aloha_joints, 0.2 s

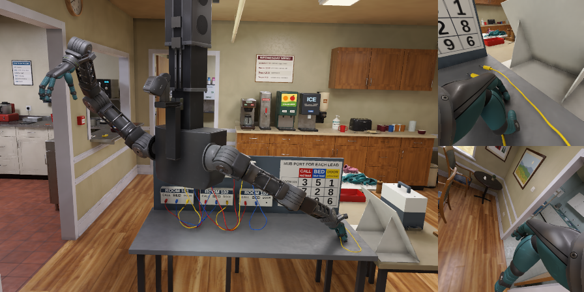R joints 152 44 -101 81 -73 99 -143, 470 -253 739, 0 0 -100, 100 0 0, 96, tips 15 -12 123, 21 106 124, 4 106 125, -13 107 122. L joints -40 54 -121 48 -54 -19 15, -532 665 0, -10 49 -87, 98 22 1, 15, tips 17 -26 106, 17 -68 107, 7 -44 74, -10 -40 66. Torso joints 411. Base. Camera 1198 952 812, -82 -53 -19, -55 84 3
[-0.696, 0.935, -2.107, 0.831, -0.939, -0.336, 0.257, 0.15, 0.017, -0.026, 0.106, 0.017, -0.068, 0.107, 0.007, -0.044, 0.074, -0.010, -0.040, 0.066, 2.646, 0.762, -1.768, 1.409, -1.283, 1.722, -2.502, 1.00, 0.015, -0.012, 0.123, 0.021, 0.106, 0.124, 0.004, 0.106, 0.125, -0.013, 0.107, 0.122, 0.411, 0.000, 0.000, 0.000]

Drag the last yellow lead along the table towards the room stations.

[-0.698, 0.914, -2.098, 0.796, -0.955, -0.317, 0.277, 0.15, 0.017, -0.026, 0.106, 0.017, -0.068, 0.107, 0.007, -0.044, 0.074, -0.010, -0.041, 0.066, 2.646, 0.761, -1.768, 1.408, -1.283, 1.722, -2.504, 1.00, 0.015, -0.012, 0.123, 0.021, 0.106, 0.124, 0.004, 0.106, 0.125, -0.013, 0.107, 0.122, 0.411, 0.000, 0.000, 0.001]
